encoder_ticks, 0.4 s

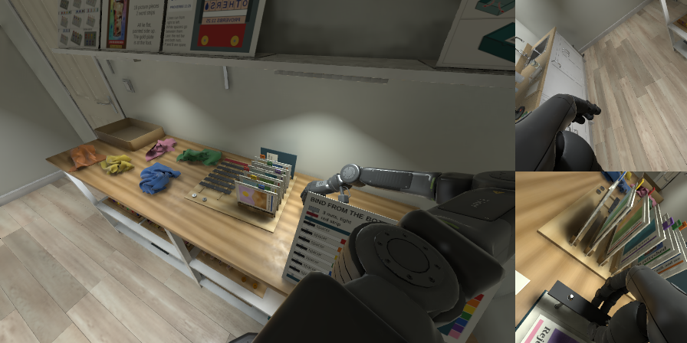R joints 89 114 -117 102 118 -33 -55, 247 -552 58, 2 -1 -100, 94 35 2, 18, tips 15 30 124, 24 63 125, 6 63 125, -10 43 56, -22 41 51. L joints 100 94 -62 141 83 -105 71, 276 380 343, 0 0 -100, -87 -50 0, 96, tips 15 12 123, 21 -106 124, 4 -106 125, -13 -107 122, -28 -104 102. Torso joints 377. Base. Head -43 39. Camera 51 -59 621, 57 -53 -62, -68 -73 0
3059,3346,720,3207,3392,1668,1417,18,15,30,124,24,63,125,6,63,125,-10,43,56,-22,41,51,3188,3115,1348,3652,2992,852,2851,96,15,12,123,21,-106,124,4,-106,125,-13,-107,122,-28,-104,102,377,0,0,2048,1557,2486

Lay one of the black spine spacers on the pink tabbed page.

3057,3346,718,3211,3390,1672,1418,3,15,41,121,23,59,124,6,57,123,-10,43,56,-21,41,51,3189,3115,1348,3652,2992,852,2851,96,15,12,123,21,-106,124,4,-106,125,-13,-107,122,-28,-104,102,377,0,0,2048,1559,2486
